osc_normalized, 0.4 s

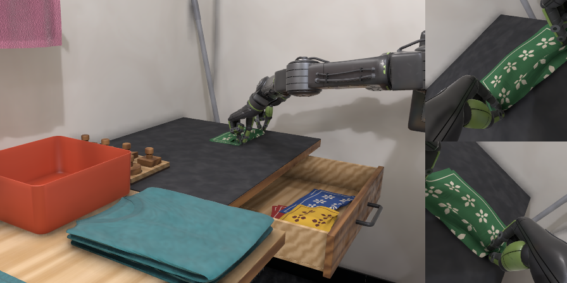R 693 -225 778, 1 1 -100, 97 25 1, 0, tips 13 40 125, 23 52 126, 6 43 65, -10 40 58, -21 40 52. L 664 -30 777, 1 0 -100, -100 7 -1, 0, tips 16 -41 125, 16 -55 126, 7 -43 66, -10 -40 59, -21 -40 53. Base. Camera -120 1291 1201, 55 -79 -27, -82 -57 2

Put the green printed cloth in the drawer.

[-0.001, -0.003, 0.089, -0.005, 0.050, -0.002, 0.99, 0.000, 0.000, 0.000, 0.005, -0.007, -0.001, 0.000, 0.006, -0.006, -0.005, 0.010, -0.008, 0.000, 0.000, 0.000, -0.003, 0.000, 0.091, -0.004, 0.046, 0.000, 0.99, 0.000, 0.000, 0.000, 0.000, 0.000, 0.000, 0.000, -0.007, -0.017, 0.001, -0.010, -0.016, -0.002, -0.005, -0.008, 0.000, 0.000, 0.000]
